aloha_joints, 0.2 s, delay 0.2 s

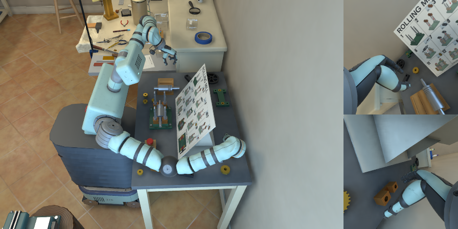R joints 88 43 -18 56 126 -114 -58, 719 -191 61, 40 16 -90, -35 94 1, 81, tips 13 -11 103, 18 89 104, 3 90 106. L joints 133 97 -55 139 151 -128 128, 402 228 228, -1 0 -100, -99 -16 1, 17, tips 13 -19 105, 13 -60 105, 5 -36 62. Torso joints 70. Base. Camera 466 -918 1113, -3 66 -75, 100 5 0
[2.325, 1.699, -0.953, 2.432, 2.631, -2.229, 2.241, 0.21, 0.013, -0.019, 0.105, 0.013, -0.060, 0.105, 0.005, -0.036, 0.062, 1.533, 0.752, -0.319, 0.974, 2.205, -1.995, -1.004, 1.00, 0.013, -0.011, 0.103, 0.018, 0.089, 0.104, 0.003, 0.090, 0.106, 0.070, 0.000, 0.000, 0.000]

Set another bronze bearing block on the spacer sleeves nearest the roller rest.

[2.325, 1.699, -0.953, 2.432, 2.631, -2.230, 2.242, 0.21, 0.014, -0.019, 0.105, 0.013, -0.060, 0.105, 0.005, -0.036, 0.062, 1.497, 0.749, -0.316, 1.025, 2.146, -1.928, -0.981, 1.00, 0.013, -0.011, 0.103, 0.018, 0.088, 0.105, 0.003, 0.090, 0.105, 0.070, 0.000, 0.000, 0.000]
